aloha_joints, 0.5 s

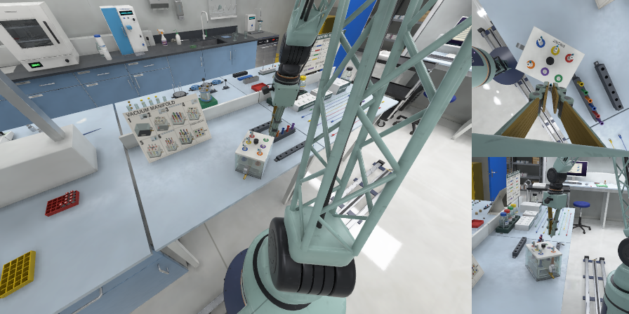R joints 37 16 128 3 35 87, 467 -315 244, 3 2 -100, 80 -60 1, 11. Torso joints 159. Base. Head -33 48. Camera 47 167 727, 57 -36 -74, -54 -84 0
[0.645, 0.281, 2.240, 0.057, 0.608, 1.522, 0.06, 0.159, 0.000, 0.000, 0.000, -0.568, 0.835]

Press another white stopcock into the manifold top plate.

[0.588, 0.274, 2.302, 0.105, 0.547, 1.869, 0.00, 0.159, 0.000, 0.000, 0.000, -0.567, 0.835]
